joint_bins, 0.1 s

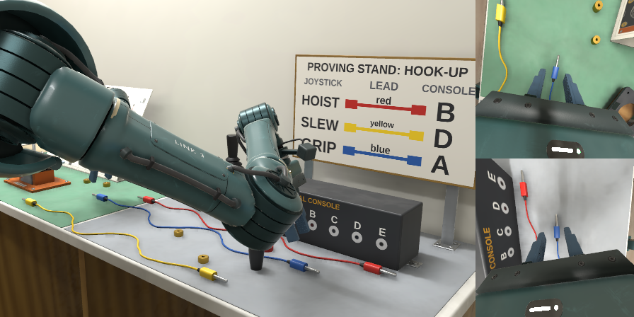R joints 54 26 -51 84 -147 115 116, 532 -250 74, 7 -39 -92, -99 -16 -1, 36. L joints 61 41 -62 79 -133 105 118, 534 358 71, 0 40 -92, 100 -1 0, 36. Torso joints 386. Base. Camera -187 -717 406, 74 63 -23, 65 -76 0

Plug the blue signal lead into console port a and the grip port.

128 129 122 126 130 122 131 85 126 127 127 125 127 124 128 83 130 128 128 128
